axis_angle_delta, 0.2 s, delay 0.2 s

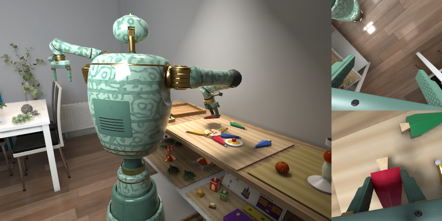R 551 -363 939, 32 -30 -90, -71 -70 -2, 49. L 165 580 1199, 0 0 -100, 0 100 0, 110. Base. Camera -845 -490 1372, 90 32 -28, 33 -94 0

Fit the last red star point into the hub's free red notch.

right position: -7.2 1.0 -0.1; rotation: 0.00 0.01 -1.00 48.6; gripper: 3.9
left position: 0.0 0.0 0.0
base: 0.0 0.0 0.0
